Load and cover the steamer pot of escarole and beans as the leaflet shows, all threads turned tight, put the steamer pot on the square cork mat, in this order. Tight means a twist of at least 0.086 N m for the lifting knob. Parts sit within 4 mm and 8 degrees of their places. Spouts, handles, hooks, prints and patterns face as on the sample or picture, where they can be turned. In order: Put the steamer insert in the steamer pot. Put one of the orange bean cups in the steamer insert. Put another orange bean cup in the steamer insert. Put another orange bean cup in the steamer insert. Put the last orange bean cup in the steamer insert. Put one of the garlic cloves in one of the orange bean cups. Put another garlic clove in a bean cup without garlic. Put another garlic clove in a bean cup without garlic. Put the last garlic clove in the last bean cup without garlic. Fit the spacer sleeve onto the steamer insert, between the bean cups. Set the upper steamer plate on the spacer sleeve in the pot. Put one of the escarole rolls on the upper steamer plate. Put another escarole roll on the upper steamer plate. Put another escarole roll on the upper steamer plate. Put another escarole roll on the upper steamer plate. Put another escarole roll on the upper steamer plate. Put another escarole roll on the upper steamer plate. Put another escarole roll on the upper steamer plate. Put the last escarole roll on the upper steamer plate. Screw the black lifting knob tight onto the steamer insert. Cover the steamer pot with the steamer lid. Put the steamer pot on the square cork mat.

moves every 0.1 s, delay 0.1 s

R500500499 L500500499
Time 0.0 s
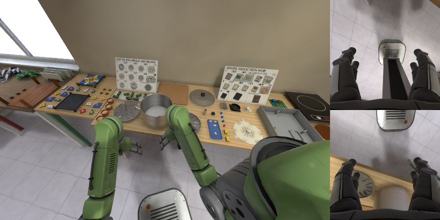C549 R512652320500600500403500476126t518426647i518574647m482574647r482426647e544618255 L449652305500600500597500524126t518574647i518426647m482426647r482574647e449618233 E486549

E509500
E530502
E551503
E557503
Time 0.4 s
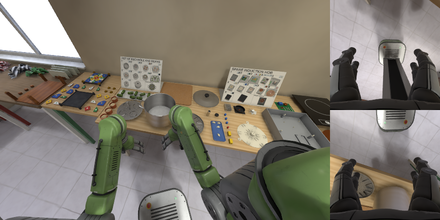C549 R521652318500600500401500486126t518426647i518574647m482574647r482426647e546618251 L456652309500600500599500514126t518574647i518426647m482426647r482574647e449618238 E492549

E542502
R500499499
L500499499
hold
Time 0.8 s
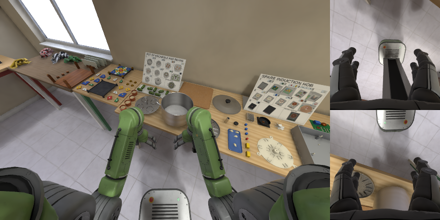C550 R533652314500600500400500500126t518426647i518574647m482574647r482426647e549617244 L468652315500600500600500500126t518574647i518426647m482426647r482574647e451617245 E500549

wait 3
R500499499
R500495499e500495500 L500495499e500496500
R500487499e500488500 L500487499e500488500
R500479499e500481500 L500479499e500480500
